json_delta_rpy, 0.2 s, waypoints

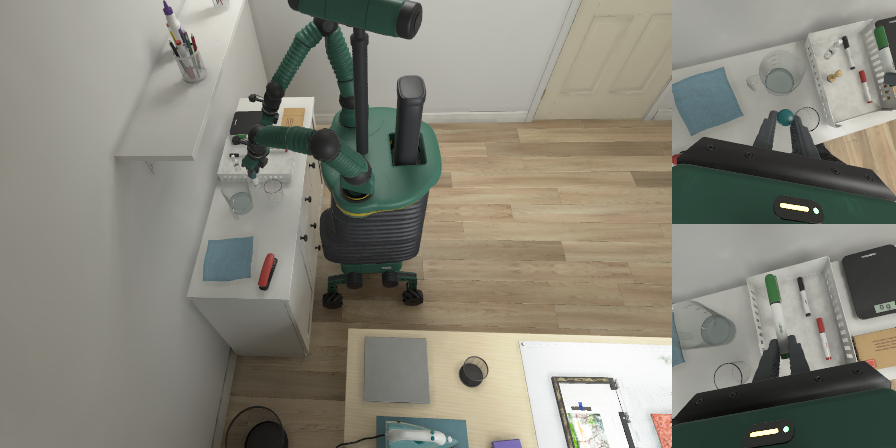R 468 -163 227, 41 -3 -91, -7 -100 0, 16. L 465 104 286, 30 -19 -93, -53 -85 0, 24. Base. Camera 67 1218 1544, 5 -56 -83, -100 1 -7

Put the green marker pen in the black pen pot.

{"right": {"position": {"x": 0.2, "y": -2.3, "z": -0.5}, "rotation": {"roll": 0.1, "pitch": 0.0, "yaw": 0.0}, "grip": 0.00}, "left": {"position": {"x": 0.2, "y": -2.4, "z": 0.2}, "rotation": {"roll": 0.1, "pitch": 0.0, "yaw": 0.0}, "grip": 0.00}, "base": {"forward": -8.0, "left": 8.7, "turn_left": 2.3}}
